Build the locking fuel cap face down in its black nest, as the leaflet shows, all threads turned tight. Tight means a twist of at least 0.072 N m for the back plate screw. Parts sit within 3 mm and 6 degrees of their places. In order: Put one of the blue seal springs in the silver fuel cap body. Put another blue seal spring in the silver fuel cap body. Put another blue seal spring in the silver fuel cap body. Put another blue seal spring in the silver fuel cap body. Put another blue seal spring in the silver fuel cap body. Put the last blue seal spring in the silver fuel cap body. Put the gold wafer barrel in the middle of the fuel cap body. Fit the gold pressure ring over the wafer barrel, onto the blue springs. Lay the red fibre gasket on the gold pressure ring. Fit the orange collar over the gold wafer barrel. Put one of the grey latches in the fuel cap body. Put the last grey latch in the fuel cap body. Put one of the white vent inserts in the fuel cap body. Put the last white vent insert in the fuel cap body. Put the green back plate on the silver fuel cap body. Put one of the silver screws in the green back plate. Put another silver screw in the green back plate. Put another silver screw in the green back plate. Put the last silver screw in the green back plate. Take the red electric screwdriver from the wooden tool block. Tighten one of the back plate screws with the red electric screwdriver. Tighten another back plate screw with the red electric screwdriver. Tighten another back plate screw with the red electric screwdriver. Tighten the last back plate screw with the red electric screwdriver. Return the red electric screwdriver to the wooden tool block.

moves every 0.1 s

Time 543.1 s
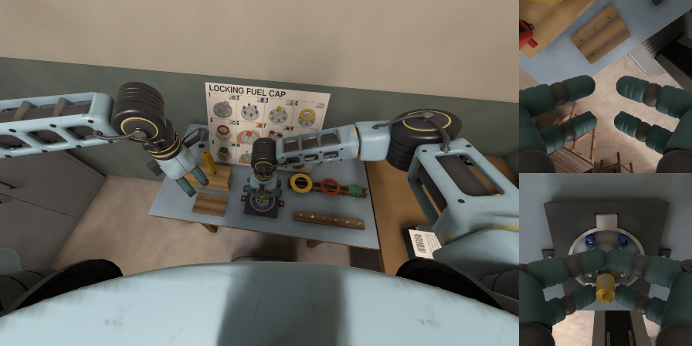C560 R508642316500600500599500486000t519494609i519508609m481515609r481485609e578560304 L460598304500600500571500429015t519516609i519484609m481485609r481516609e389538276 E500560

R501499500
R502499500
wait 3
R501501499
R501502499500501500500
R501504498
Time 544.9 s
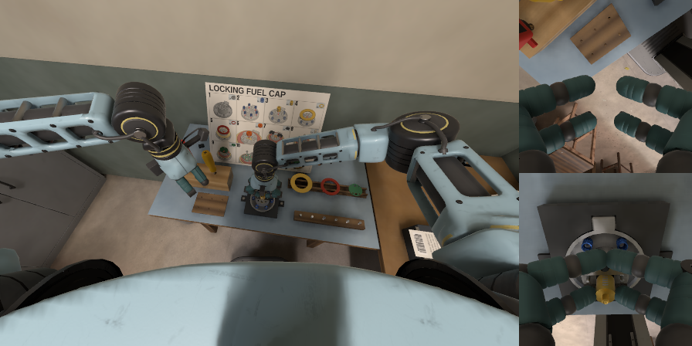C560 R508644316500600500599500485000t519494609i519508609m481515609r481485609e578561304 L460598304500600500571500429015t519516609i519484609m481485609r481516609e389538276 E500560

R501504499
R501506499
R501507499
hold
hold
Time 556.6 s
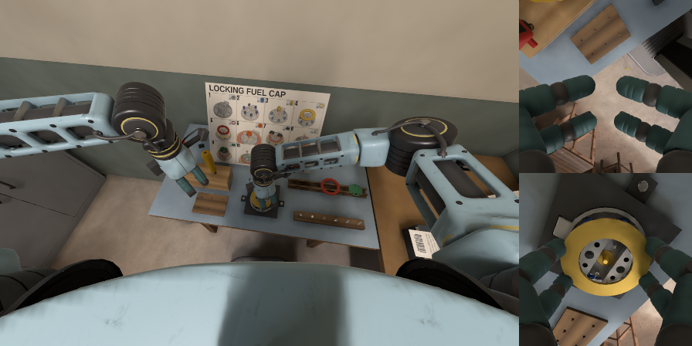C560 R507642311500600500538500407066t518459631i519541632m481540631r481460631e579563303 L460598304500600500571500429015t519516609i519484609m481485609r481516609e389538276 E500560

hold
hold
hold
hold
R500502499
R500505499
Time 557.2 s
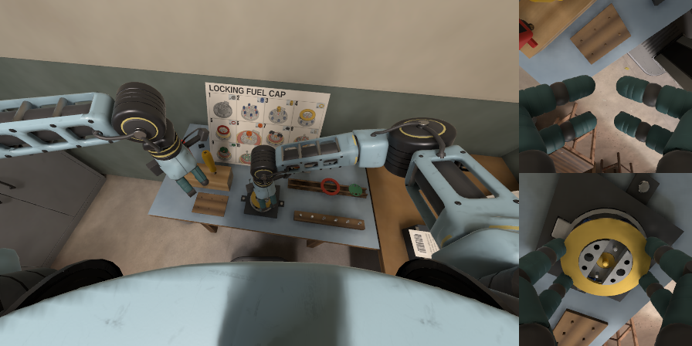C560 R507644311500600500538500407066t518459631i519541632m481540631r481460631e579563303 L460598304500600500571500429015t519516609i519484609m481485609r481516609e389538276 E500560

R500508499
R500508499
R501506499
hold
hold
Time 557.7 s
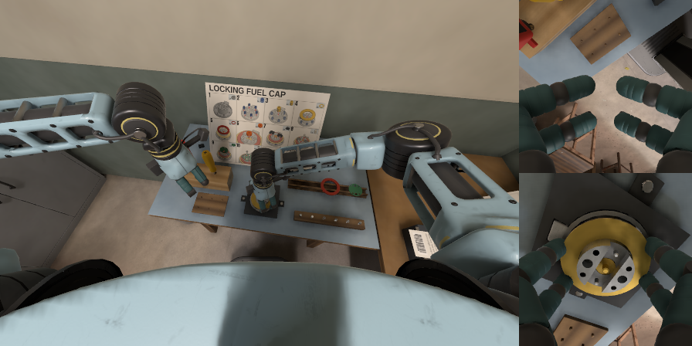C560 R507646311500600500538500407066t518459631i519541632m481540631r481460631e578565302 L460598304500600500571500429015t519516609i519484609m481485609r481516609e389538276 E500560

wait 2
Rt500504500i500493500m500495500r500506500
Rt501500500i500501500m500499500r500501500
Rt500498500i500502500m500502500r500498500
Rt500496500i500504500m500504500r500496500
Rt499493500i500507500m500507500r500492500
Rt500493500m500507500r500492500
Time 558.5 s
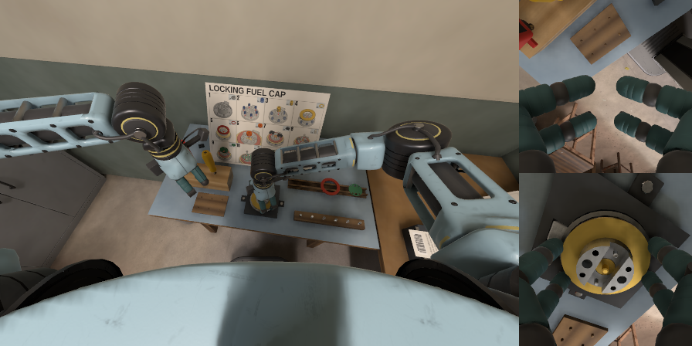C560 R507646311500600500538500407077t518454631i519546632m481545631r481455631e578565302 L460598304500600500571500429015t519516609i519484609m481485609r481516609e389538276 E500560

Rt500496500i500504500m500505500r500495500
Rm500502500
R500497499
R500493499
R507487500500502500500
R518481503500505500500
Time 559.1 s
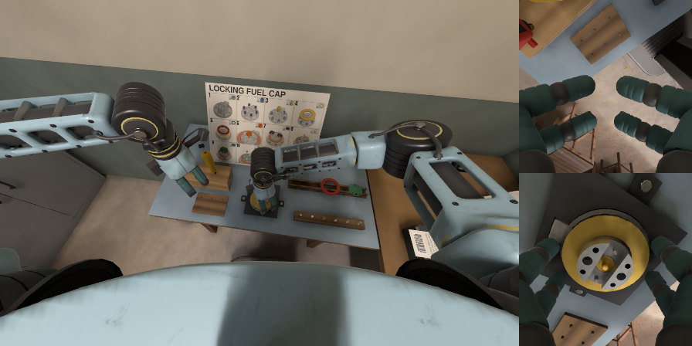C560 R507645311500600500537500407082t518451631i519549632m481549631r481452631e579564303 L460598304500600500571500429015t519516609i519484609m481485609r481516609e389538276 E500560

R534480506500509500500
R549483509500512500500
R561488511500514500500
R567493513500515500500
R569497513500515500500e553487472
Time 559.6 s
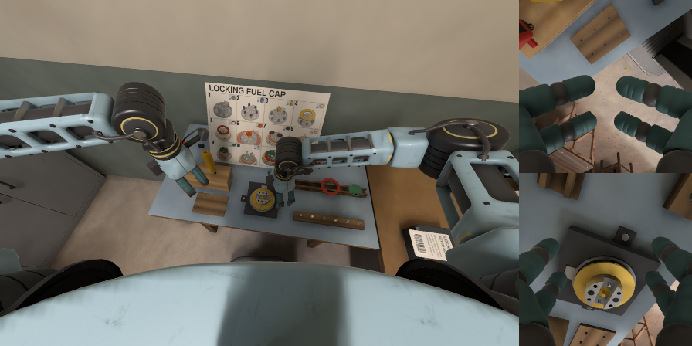C560 R525639315499600500523500403082t518451631i519549632m481549631r481452631e595559298 L460598304500600500571500429015t519516609i519484609m481485609r481516609e389538276 E500560

R570499513500515500500e548487470
R570499513500516500500
R570500513500516499500
R570500512500516499500
R570502513500516499500
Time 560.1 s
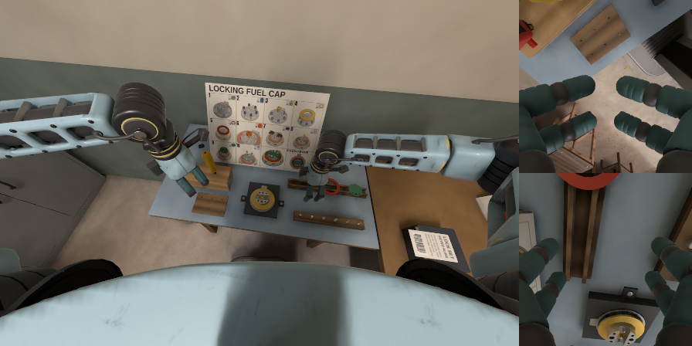C560 R551639320499600500503500400082t518451631i519549632m481549631r481452631e613555285 L460598304500600500571500429015t519516609i519484609m481485609r481516609e389538276 E500560

R565504512500514499500
R556507510500513499500
R542510507500510499500
R525512504
R512510501
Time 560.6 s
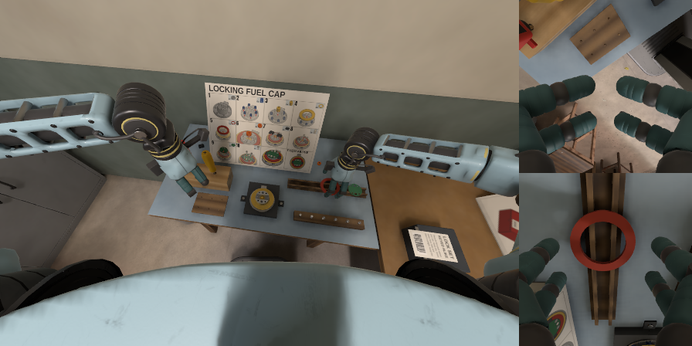C560 R571642324499600500487500401082t518451631i519549632m481549631r481452631e620554276 L459598304500600500571500429015t519516609i519484609m481485609r481516609e388538276 E500560

hold
R501503499
R500501499500500500500
hold
hold
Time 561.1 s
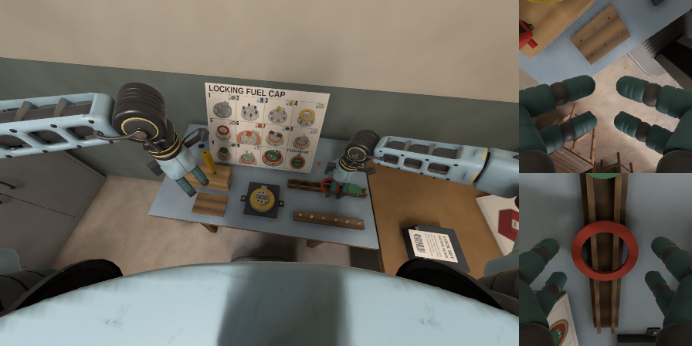C560 R572643325500600500486500401082t518451631i519549632m481549631r481452631e621555275 L459598304500600500571500429015t519516609i519484609m481485609r481516609e389538276 E500560

hold
hold
hold
R498499499
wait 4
R500502499t500504500i500497500m500497500r500503500
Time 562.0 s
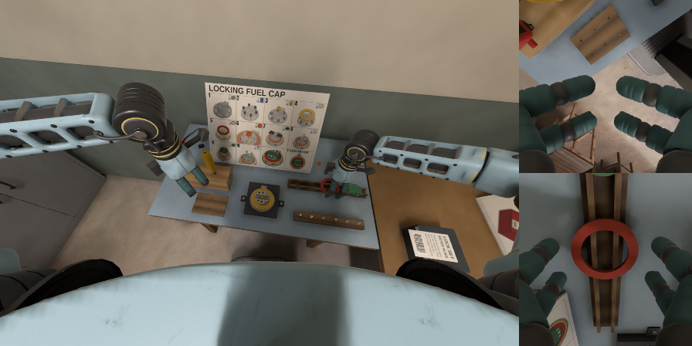C560 R572643325500600500486500401082t518451631i519549632m481548631r481452631e620555276 L460598304500600500571500429015t519516609i519484609m481485609r481516609e389538276 E500560

R501505500
R501508500m500497500
R500510499t500502500i500497500m500496500r500503500
R500511499t500506500i500492500m500491500r500509500
R500510499t500502500i500499500m500498500r500502500
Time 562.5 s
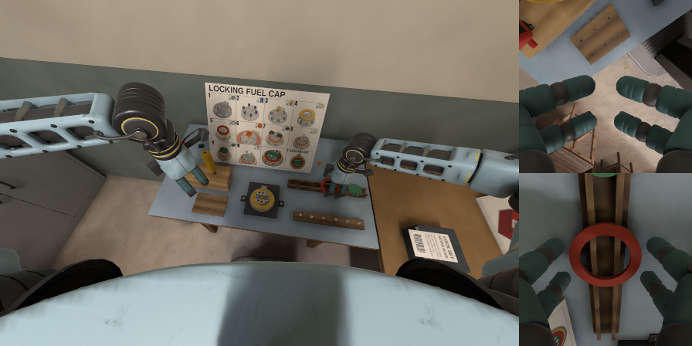C560 R572647325500600500486500401070t518458631i519543632m481542631r481458632e620556276 L460598304500600500571500429015t519516609i519484609m481485609r481516609e389538276 E500560

R500507499t500499500m500501500r500499500
hold
hold
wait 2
Rt500506500i500496500m500495500r500505500
Rt500512500i500490500m500489500r500511500
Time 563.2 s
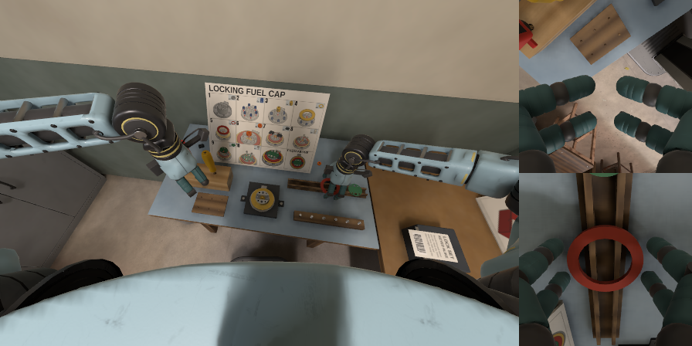C560 R572648325500600500486500401072t518456631i519544632m481544631r481456632e619557277 L460598304500600500571500429015t519516609i519484609m481485609r481516609e389538276 E500560

Rt500512500i500489500m500489500
Rt500505500i500490500m500496500r500509500
Rt500501499i500500499r500500499
Rt500505499i500494499m500492499r500506499
Rt500509499i500488498m500486498r500512498
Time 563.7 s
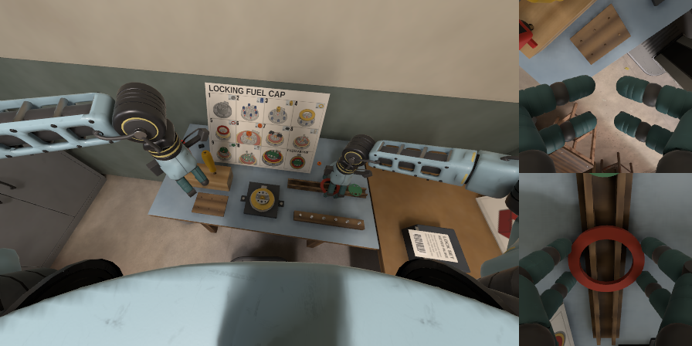C560 R572648325500600500486500401060t519463631i519539631m481538631r481463631e619557277 L460598304500600500571500429015t519516609i519484609m481485609r481516609e389538276 E500560

Rt500511499i500484498m500483498r500516498
Rm500484498r500515498
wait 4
R500496499
R498492499
R488485497500497500500
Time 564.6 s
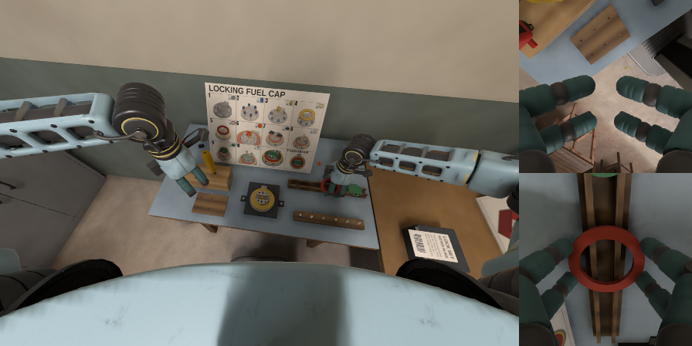C560 R572647325500600500486500401058t519464631i519538631m481537631r481464631e620557276 L460598304500600500571500429015t519516609i519484609m481485609r481516609e389538276 E500560

R475479494500493500500e495493509
R459475491500489500500e490493516
R447473488500487500500e484493523
R438477486500485500500
R434481485500485500500
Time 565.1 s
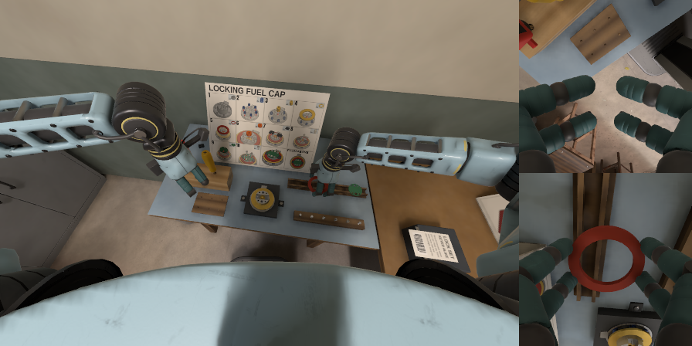C560 R555638321500600500501500400058t519464631i519538631m481537631r481464631e616554282 L460598304500600500571501429015t519516609i519484609m481485609r481516609e389538276 E500560

R432488485500484500500
R431493485500484500500
R430497485500484501500
R430500484500484501500
R430502484500485501500e445509530
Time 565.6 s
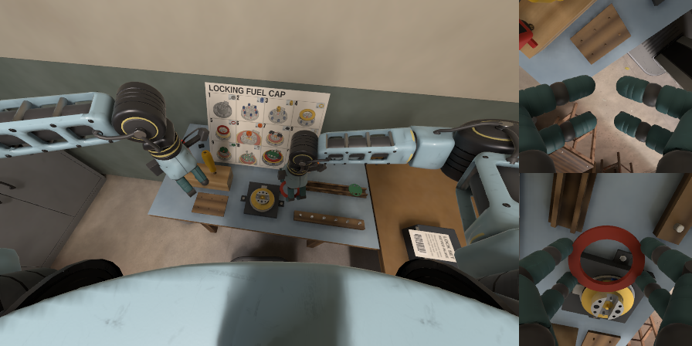C560 R529636316500600500522500402058t519465631i519538631m481537631r481464631e600557295 L460598304500600500571501429015t519516609i519484609m481485609r481516609e389538276 E500560

R432504484500485501500
R439505486500487501500
R449507488500488501500
R466508492
R482509495
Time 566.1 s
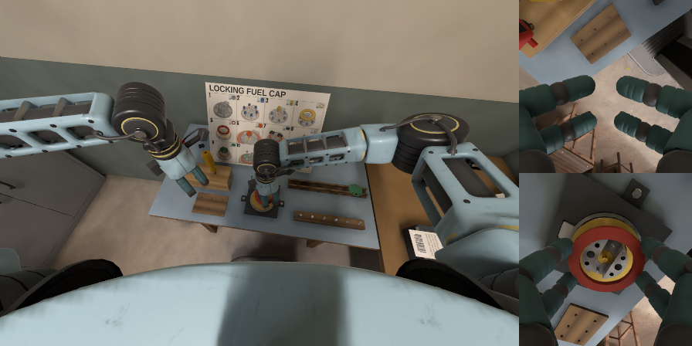C560 R508639311500600500537500407058t519465631i519538631m481537631r481464631e582561303 L460598304500600500571500429015t519516609i519484609m481485609r481516609e389538276 E500560

R494507497
R499505498
hold
hold
hold
hold
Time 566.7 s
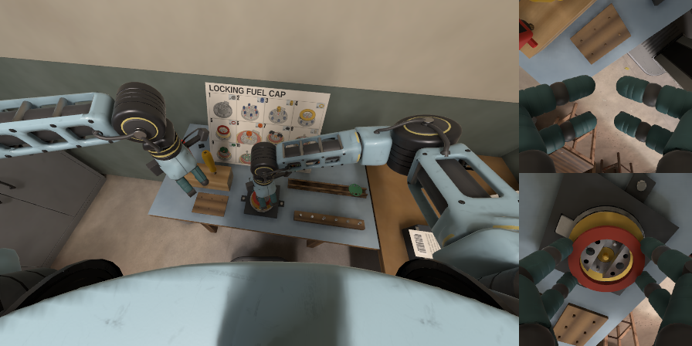C560 R507641311500600500537500407058t519465631i519538631m481537631r481464631e580562303 L460598304500600500571500429015t519516609i519484609m481485609r481516609e389538276 E500560

hold
R501499499
R502499499
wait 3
R500501499
R500503500
R500504500
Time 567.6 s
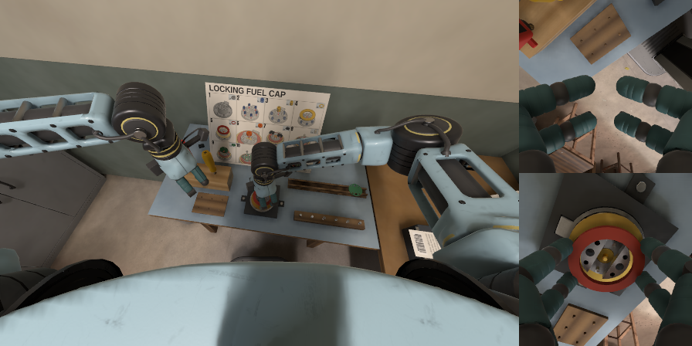C560 R507641311500600500537500407058t519465631i519538631m481537631r481464631e580562303 L460598304500600500571500429015t519516609i519484609m481485609r481516609e389538276 E500560

R500504500
R501504499
R501504499
hold
R501502499
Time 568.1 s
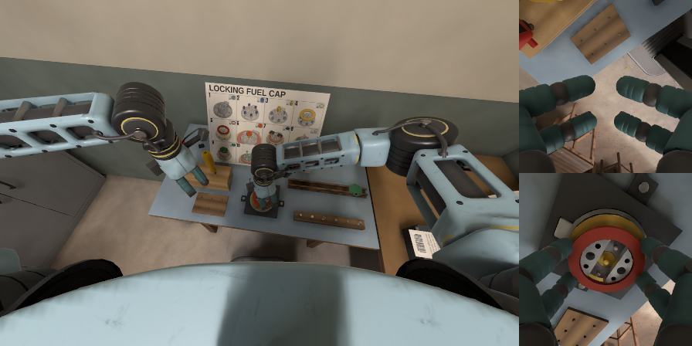C560 R507642311500600500537500407058t519465631i519538631m481537631r481464631e579563303 L460598304500600500571500429015t519516609i519484609m481485609r481516609e389538276 E500560

hold
hold
hold
R500502499
R500504499
hold
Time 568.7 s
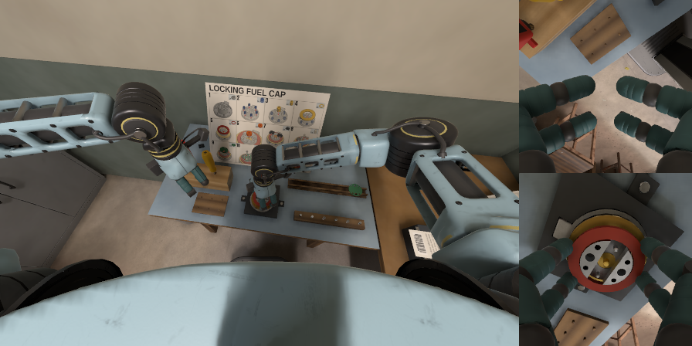C560 R507643311500600500537500407058t519465631i519538631m481537631r481464631e579563303 L460598304500600500571500429015t519516609i519484609m481485609r481516609e389538276 E500560

hold
R501501499
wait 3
Rt500507499i500488499m500488498r500510499
Rt500502500i500496500m500496500r500504500
Rt500499500i500501500m500501500r500499500
Rt500497500i500503500m500503500r500497500
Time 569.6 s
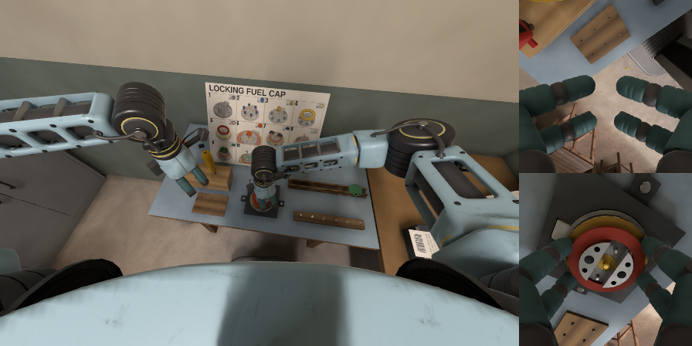C560 R507644311500600500537500407060t519463631i519539631m481539631r481463631e579564303 L460598304500600500571500429015t519516609i519484609m481485609r481516609e389538276 E500560

Rt500495500i500505500m500505500r500495500
Rt500496500
Rt500497500i500502500m500502500
Rt500498500i500499500
R501498499i500499500
R501490499
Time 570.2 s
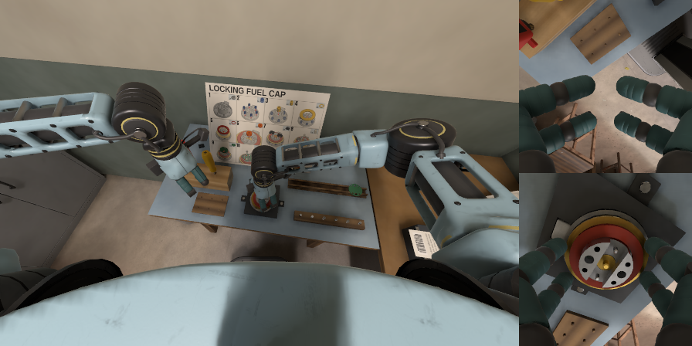C560 R507644311500600500537500407068t519458631i519542631m481542631r481459631e579564303 L460598304500600500571500429015t519516609i519484609m481485609r481516609e389538276 E500560

R501480499
R500469499
R500463499500499499500
R500470499
R501481499
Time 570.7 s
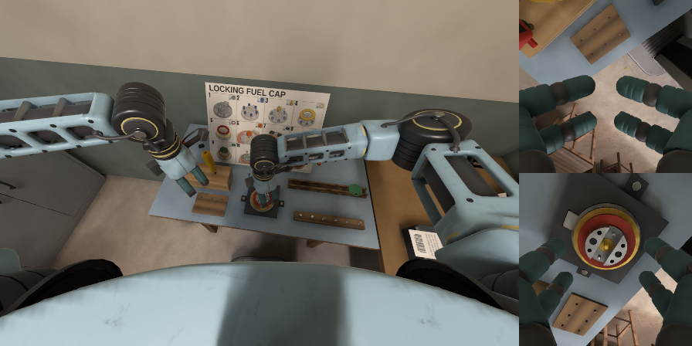C560 R507633311500600500538500407068t519458631i519542631m481542631r481458631e581559303 L460598304500600500571500429015t519516609i519484609m481485609r481516609e389538276 E500560

R501492499500500500500
R501497499
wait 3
Rt500496501i500503501m500503501r500496501
Rt500489501i500511501m500511501r500488501
Rt500483502i500519501m500519501r500481501
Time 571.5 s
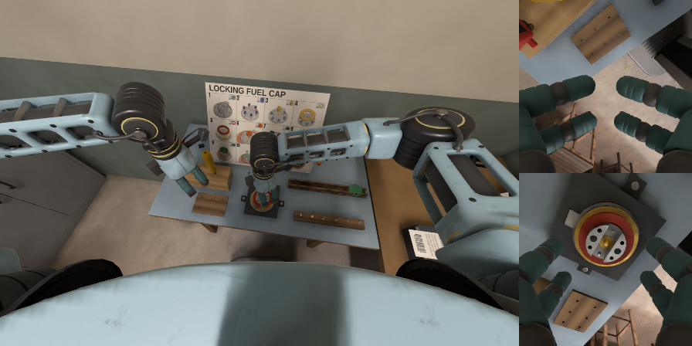C560 R507632311500600500538500407075t519454632i519545632m481545632r481455632e581558304 L460598304500600500571500429015t519516609i519484609m481485609r481516609e389538276 E500560

Rt500483500i500520499m500520499r500479499
Rt500487499i500515499m500515499
Rt500492499
Rt500496499
hold
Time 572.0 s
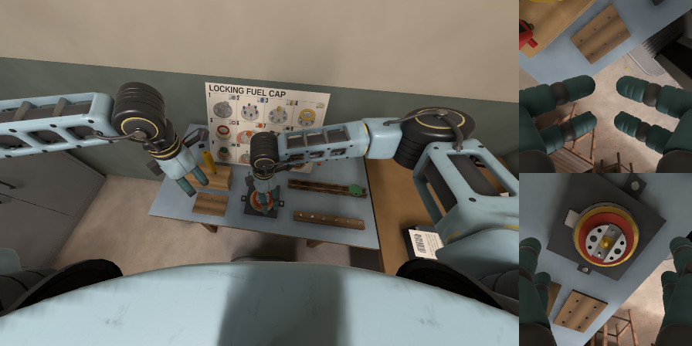C560 R507632311500600500538500407112t519434631i519566631m481566631r481435631e581558304 L460598304500600500571500429015t519516609i519484609m481485609r481516609e389538276 E500560

R502499498t500505500i500495500m500495500r500506500
R508498493t500512500i500488500m500488500r500512500
R516496487500501500500
R526495482500502500500t500510499i500490499m500490499r500511499
R535494481500503501500t500510499i500490499m500490499r500511499
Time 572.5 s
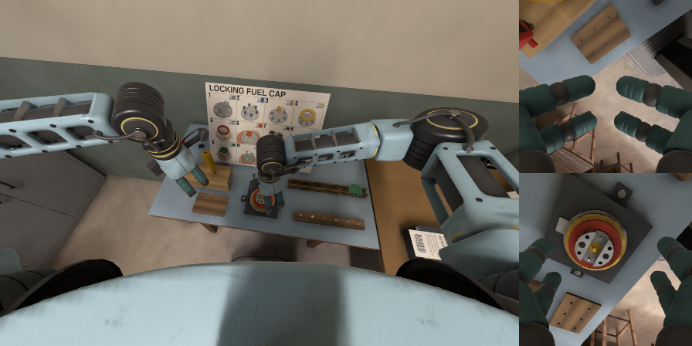C560 R512631308500600500537500407090t519448631i519553631m481553631r481448631e585558302 L460598304500600500571500429015t519516609i519484609m481485609r481516609e389538276 E500560

R543494482500503501500t500511497i500489499m500489499r500511497
R550494485499503501500t500512490i500488493m500488493r500512490e548490478
R557495491499503500500t500516484i500487487m500487487r500515485e553487472
R562496498499504500500t500515484i500483483m500483483r500516484e553487466
R562497506499504500500t499512488i500486485m500486485r500513487e550488463
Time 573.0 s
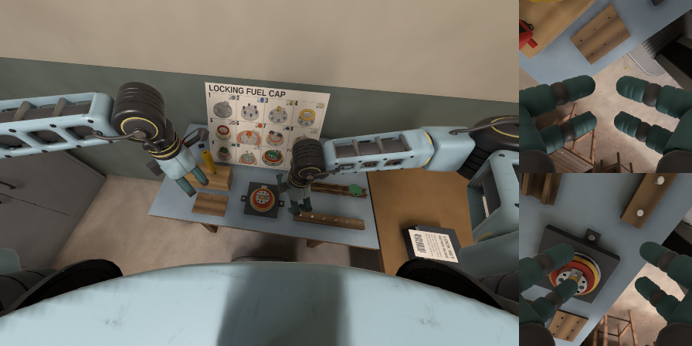C560 R532629304498600500533501405048t519470615i519533619m481533619r481468617e603554294 L460598304500600500571500429015t519516609i519484609m481485609r481516609e389538276 E500560

R560499512499504500500t500509492i500490489m500490489r500510490
R557500518499503500500t500508496i500492493m500492493r500508494
R554500523500503500500t500509498i500492496m500492496r500508497
R552499527500504500500t500506499i500491498m500491498r500509499
R549499531500504500500t500505500i500492499m500492499r500506500
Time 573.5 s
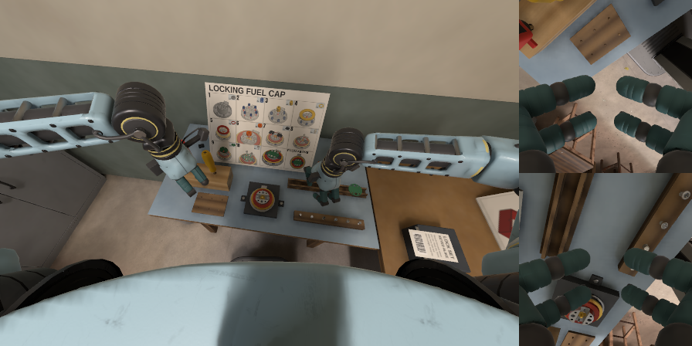C560 R553629312497600499528500404023t519481609i519520610m481520610r481481609e618551280 L460598304500600500571500429015t519516609i519484609m481485609r481516609e389538276 E500560

R546499535500504500500t500501499i500499499m500499499r500501499
R543500538500503500500t500503499i500497498m500497498r500503498
R540502541500503500500t500501500i500499500m500499500r500501500
R537504543500504501500i500498500m500498500
R532511548501504501500e491501513
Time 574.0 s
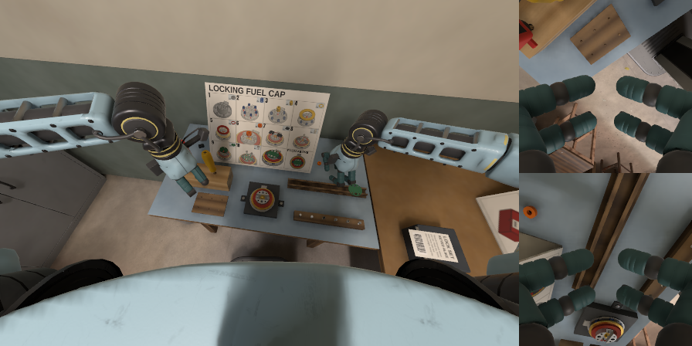C560 R569630328496600498524499403017t519484609i519517609m481517609r481483609e621550276 L460598304500600501571500429015t519516609i519484609m481485609r481516609e389538276 E500560

R526518550501504501500
R518526550501504500500
R510531546501504500500
R502535541501504500500
R496536535
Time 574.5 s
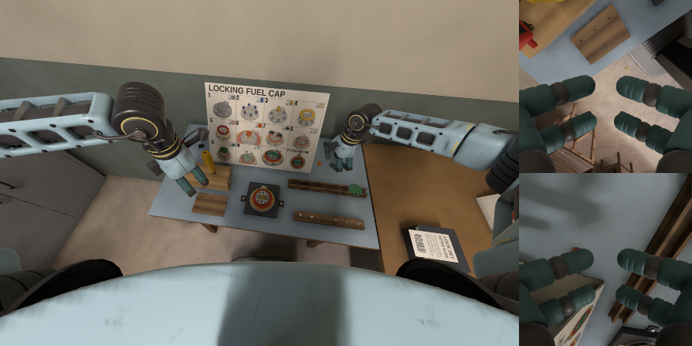C560 R574640346495600498519499402017t519484609i519517609m481517609r481483609e613554285 L460598304500600501571501429015t519516609i519484609m481485609r481516609e389538276 E500560

R493534530502503500500
R491531524
R493525516502502500500
R495520508
hold
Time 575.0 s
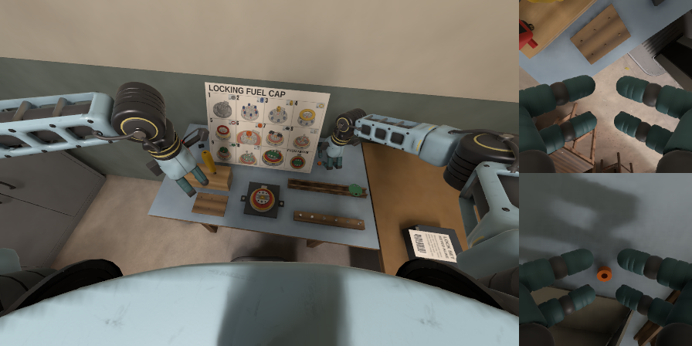C560 R572651354495600499516500401017t519484609i519517609m481517609r481483609e604561292 L460598304500600500571500429015t519516609i519484609m481485609r481516609e389538275 E500560

hold
hold
R499501499500500500500
hold
R500500499
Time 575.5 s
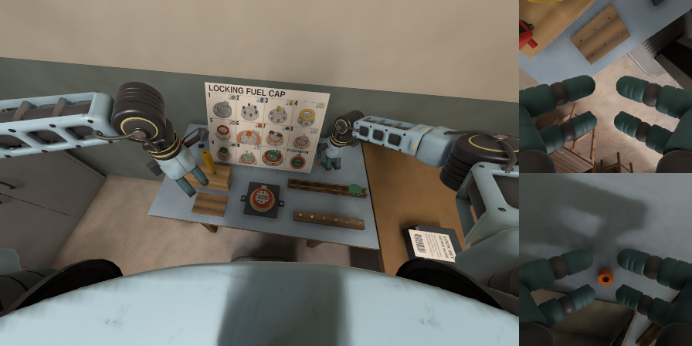C560 R572652354495600499516500401017t519484609i519517609m481517609r481483609e603562292 L460598304500600500571500429015t519516609i519484609m481485609r481516609e389538275 E500560

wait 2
R500503499
R501506500
R500509500
R501509499
R500506499
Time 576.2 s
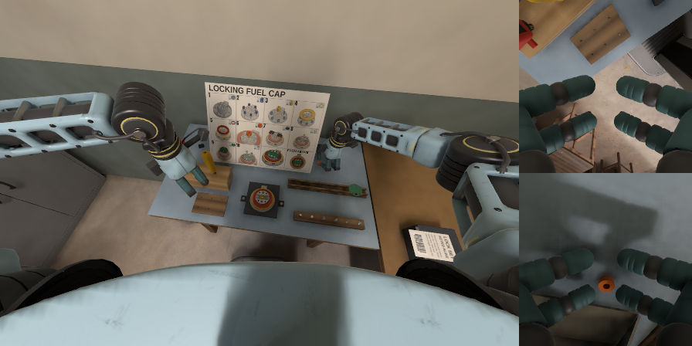C560 R572655354495600499516500401017t519484609i519517609m481517609r481483609e602563293 L460598304500600500571500429015t519516609i519484609m481485609r481516609e389538275 E500560

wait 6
R499499499
hold
hold
Rt500505500i500495500m500495500r500505500
hold
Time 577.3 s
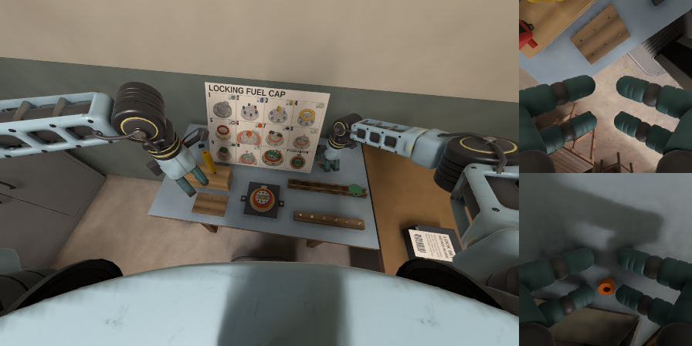C560 R572655354495600499516500401016t519484609i519516609m481516609r481484609e601563293 L460598304500600500571500429015t519516609i519484609m481485609r481516609e389538275 E500560

Rt500505500r500505500
Rt500505500i500495500m500495500r500505500
Rt500505500i500495500m500495500r500505500
Rt500505500i500495500r500501500
Rt500505500i500495500m500501500r500499500
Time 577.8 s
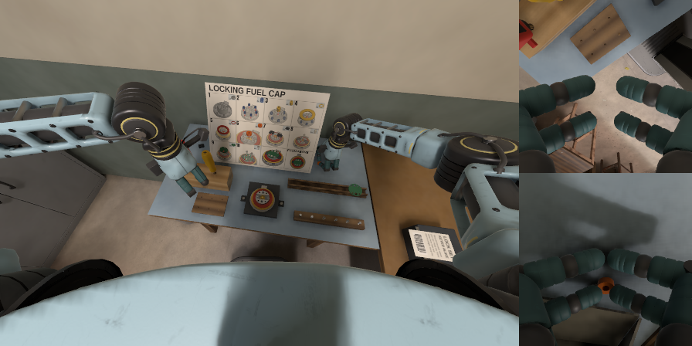C560 R572655354495600499516500401000t519493609i519509609m481511610r481489610e601563293 L460598304500600501571500429015t519516609i519484609m481485609r481516609e389538276 E500560

Rt500502500i500497500m500499499r500501499
Rt500501498i500498498m500496497r500505497
Rt500500498i500499498m500497498r500504498
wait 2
R500498499
R500495499
R501486495500497500500
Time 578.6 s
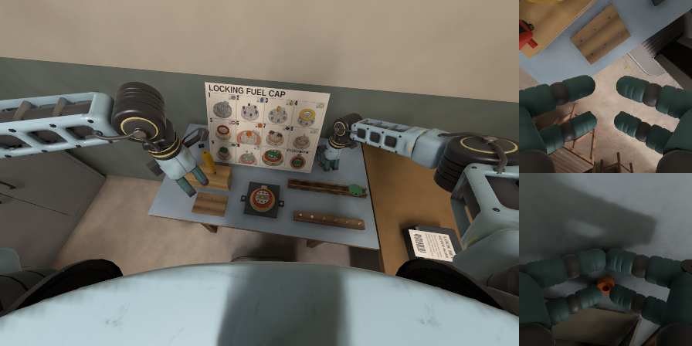C560 R572655354495600499516500401000t519494608i519507608m481511609r481489609e602563293 L460598304500600500571500429015t519516609i519484609m481485609r481516609e389538276 E500560

R504473489500493500500
R507459481500487500500
R510448474500482500500
R508441467500479500500
R503440461499477500500
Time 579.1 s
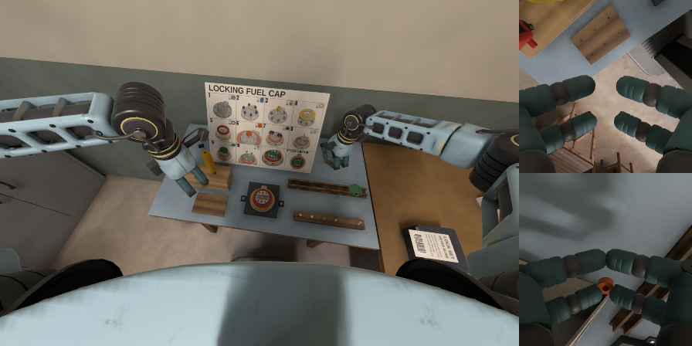C560 R574640348495600499532501405000t519494608i519507608m481511609r481489609e612555286 L460598304500600500571500429015t519516609i519484609m481485609r481516609e389538275 E500560

R494446453499476500500e528473472
R482457447499475500500e522480475
R471470443499476500500
R461482441498476500500
R453491443498476500500
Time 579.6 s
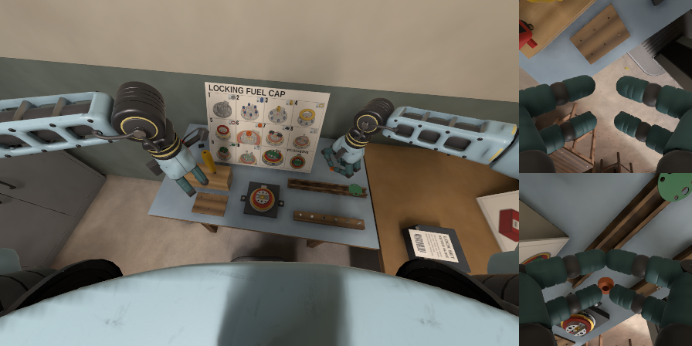C560 R568624329496600499559501419000t519494608i519507608m481511609r481489609e621548277 L459598304500600500571500429015t519516609i519484609m481485609r481516609e389538276 E500560

R446496448498476500500
R440499454499476500500
R435500460499477501500
R431501467499477501500e464503540
R428502474499477501500
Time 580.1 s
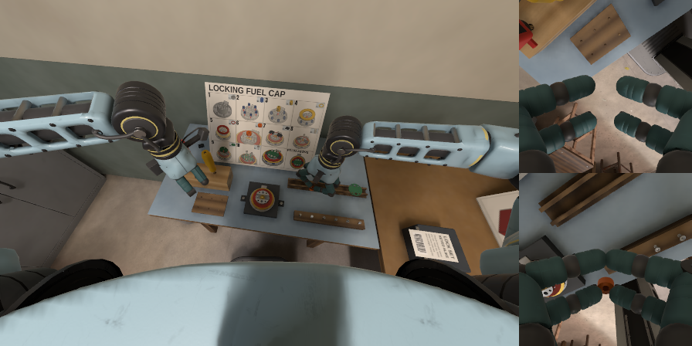C560 R546624312497600497581500441000t519494608i519507608m481511609r481489609e614549285 L460598304500600500571501429015t519516609i519484609m481485609r481516609e389538276 E500560

R428507483499477500500
R429515491500477501500
R432524502500477501500
R438534511500478501500
R447538518500479501500
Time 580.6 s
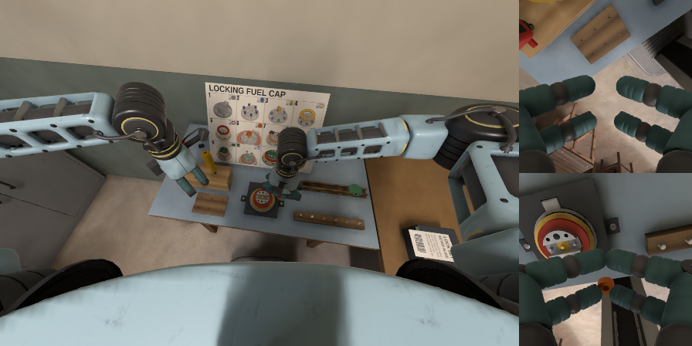C560 R520630310499600495595499468000t519494608i519507608m481511609r481489609e592554300 L460598304500600500571501429015t519516609i519484609m481485609r481516609e389538276 E500560

R457538521500481501500
R470532518501485501500
R483525511
R492517505
hold
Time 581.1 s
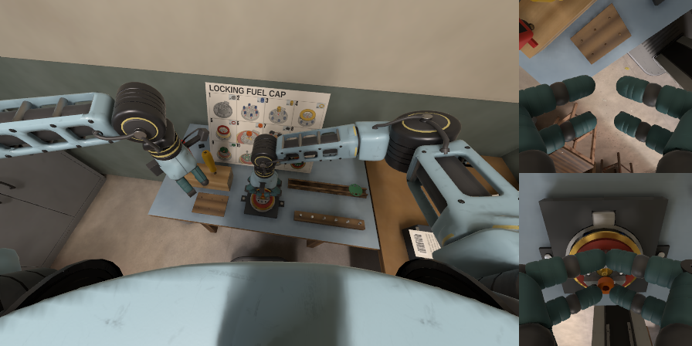C560 R508642315500600494599499486000t519494608i519507608m481511609r481489609e578561304 L460598304500600500571500429015t519516609i519484609m481485609r481516609e389538276 E500560

R500504500
hold
hold
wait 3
R500501499
R500502498
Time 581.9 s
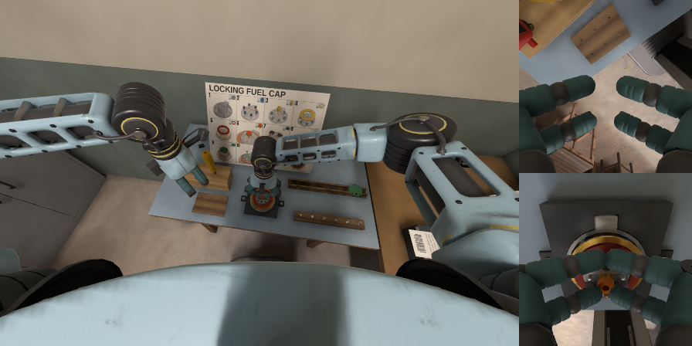C560 R508644316500600495599500486000t519494608i519507608m481511609r481489609e578561304 L460598304500600500571500429015t519516609i519484609m481485609r481516609e389538276 E500560

R500504498
R501504498
R501505498500500501500
R501504499
R501503499
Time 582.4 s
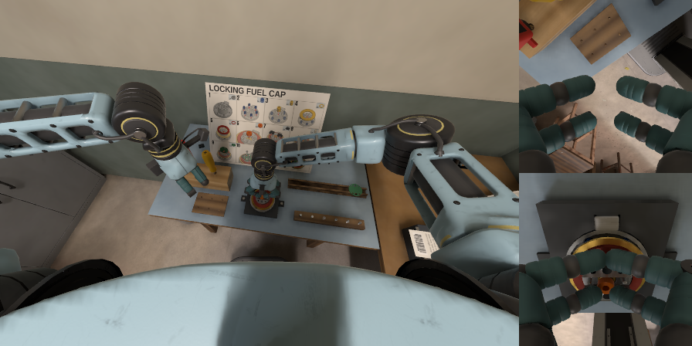C560 R508645315499600495599500486000t519494608i519507608m481511609r481489609e578562303 L460598304500600500571500429015t519516609i519484609m481485609r481516609e389538276 E500560

hold
hold
hold
R501501499
R501502499t500498500i500502500m500499499r500501499
Rt500494501i500506501m500502500r500498500
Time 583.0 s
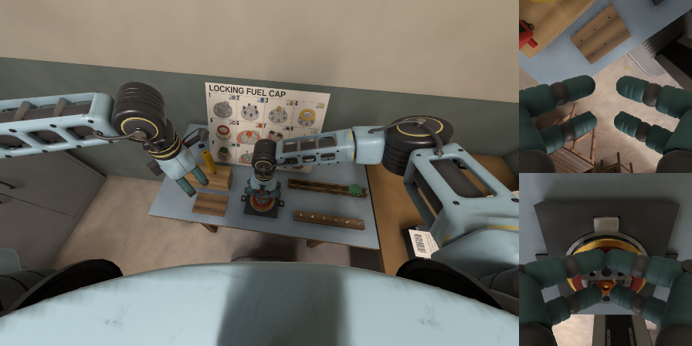C560 R508646315499600495599500486000t519493608i519508608m481511609r481489609e578563303 L460598304500600500571500429015t519516609i519484609m481485609r481516609e389538276 E500560

R500500499t500491501i500508501m500505500r500495500
R500493499i500507501m500505500
R500486499
R501477499
R501473499
